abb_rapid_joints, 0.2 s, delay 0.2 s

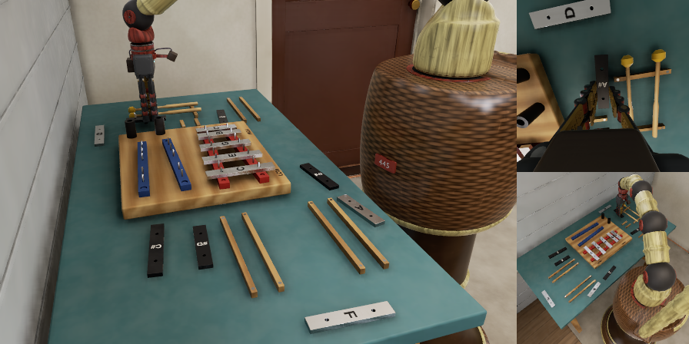R joints 52 64 17 44 1 56 -30, 523 -625 41, 0 1 -100, -37 -93 -1, 24. Torso joints 270. Base. Camera 908 618 488, -46 -76 -46, -85 52 -1
MoveAbsJ [51.9,63.6,16.7,43.7,0.5,56.0,-30.2], vmax, fine, tool0;
g_MoveTo 24.3;
Set_torso [270.1];
Set_base [0.0,0.0,0.0];

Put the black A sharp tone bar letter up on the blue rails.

MoveAbsJ [49.1,54.6,19.0,50.7,0.3,55.8,0.6], vmax, fine, tool0;
g_MoveTo 15.4;
Set_base [0.2,0.2,0.0];
